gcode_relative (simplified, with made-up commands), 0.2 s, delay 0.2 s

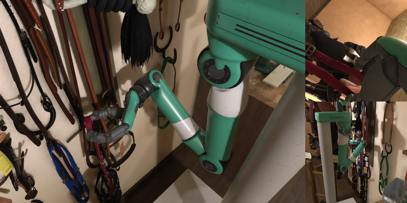R 301 304 1198, 41 91 1, -91 41 0, 49, tips 22 21 153, 30 91 155, 6 90 154. Camera -132 456 1744, 51 -47 -72, -69 -73 -1

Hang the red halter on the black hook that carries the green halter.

G91 G1 X4.4 Y-47.5 Z8.1 A0.0 B0.1 C-1.2 S33.7
